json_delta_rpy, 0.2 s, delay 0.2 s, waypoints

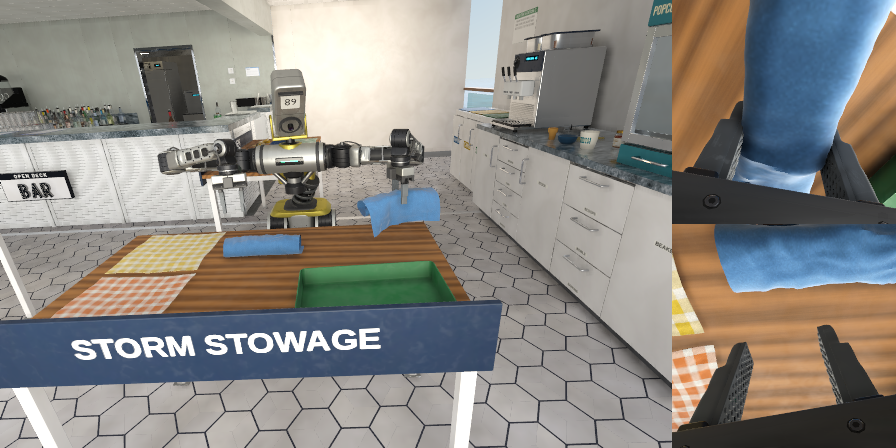R 424 -159 982, 17 3 -98, -18 98 0, 50. L 378 421 978, 0 0 -100, 93 36 0, 49. Base. Camera 1579 246 1377, -93 -4 -38, -2 100 -6

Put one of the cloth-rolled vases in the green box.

{"right": {"position": {"x": -0.2, "y": 0.0, "z": 0.5}, "rotation": {"roll": 0.0, "pitch": 0.1, "yaw": -0.2}}, "left": {"position": {"x": -0.8, "y": 2.4, "z": 4.6}, "rotation": {"roll": 0.0, "pitch": 0.1, "yaw": 1.0}, "grip": 0.40}, "base": {"forward": -0.3, "left": 0.0, "turn_left": 0.0}}
